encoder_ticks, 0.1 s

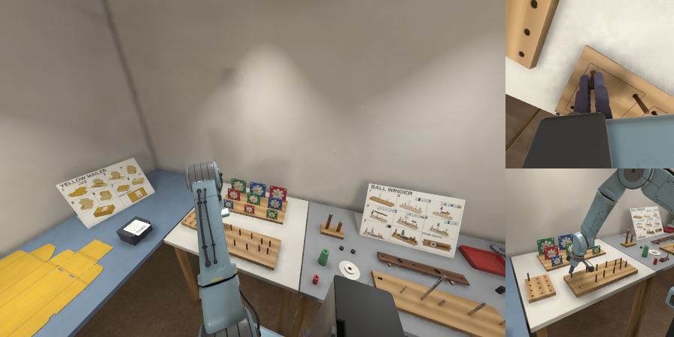R joints 52 54 -4 99 31 10 -39, 411 -485 70, 22 -26 -94, -76 -65 0, 6. Torso joints 584. Base. Camera -29 99 817, 30 -82 -50, -94 -34 0
2635,2666,1999,3172,2402,2158,1607,6,584,0,0,2048

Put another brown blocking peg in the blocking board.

2639,2674,2004,3170,2404,2149,1607,0,584,0,0,2048
